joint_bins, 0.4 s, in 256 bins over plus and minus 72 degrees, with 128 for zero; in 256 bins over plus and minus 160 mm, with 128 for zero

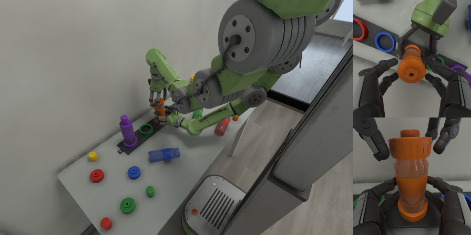R joints -43 6 -1 48 53 54 26, 548 4 824, 98 0 -19, 0 -100 0, 49, tips 18 -33 146, 18 33 146, -18 33 146, -18 -33 146. L joints -22 28 5 68 136 125 91, 550 5 907, 0 0 -100, -38 92 0, 60, tips 18 38 146, 18 -38 146, -18 -38 147, -18 38 146. Torso joints 824. Base. Camera -4 535 1507, 45 -57 -69, -77 -64 2

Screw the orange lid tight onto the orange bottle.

128 128 128 128 128 128 128 71 128 127 129 127 128 128 127 128 129 127 128 128 128 128 128 128 128 128 130 116 128 125 128 128 131 128 128 130 128 128 126 128 128 128 128 128
